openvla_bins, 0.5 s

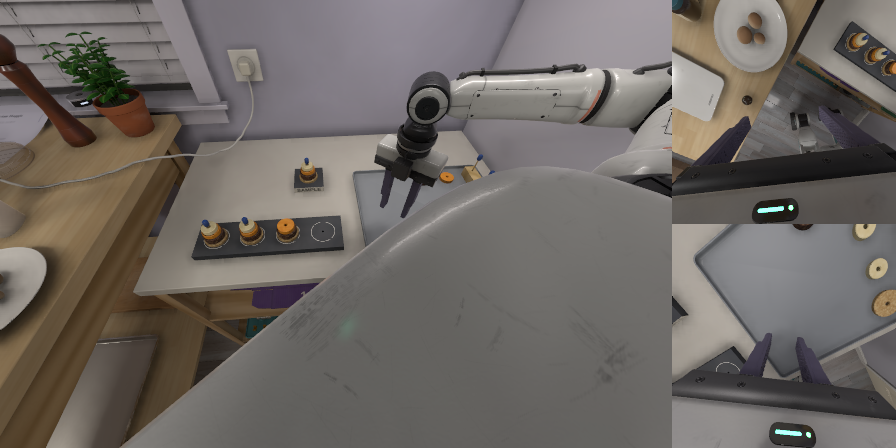R 145 -43 577, -1 60 80, 82 46 -34, 45. L -419 96 177, 0 60 80, 74 -54 40, 128. Base. Head -42 53. Camera 516, 0 -60 -80

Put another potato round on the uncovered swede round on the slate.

219 123 142 128 128 128 90 128 128 128 128 128 128 255 128 128 128 128 128
